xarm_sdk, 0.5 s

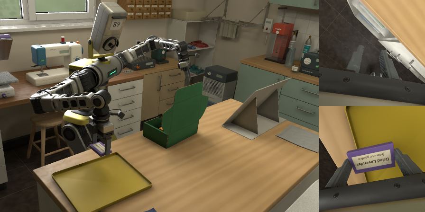R 328 -533 100, 0 -1 -100, 87 -49 0, 87. L 488 316 171, 34 2 -94, 5 -100 0, 34. Base. Camera 831 -1465 756, -26 88 -40, 95 31 8
right.set_servo_cartesian([327.8, -533.4, 99.9, 179.8, 0.4, 60.5])
right.set_gripper_position(671)
left.set_servo_cartesian([487.8, 315.9, 171.3, 180.0, -20.1, 2.7])
left.set_gripper_position(266)
base.move(0.0, 0.0, 0.0)

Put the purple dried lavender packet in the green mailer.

right.set_servo_cartesian([381.6, -405.1, 117.2, 180.0, 0.0, 63.4])
right.set_gripper_position(602)
left.set_servo_cartesian([487.9, 316.0, 171.3, 180.0, -20.1, 2.7])
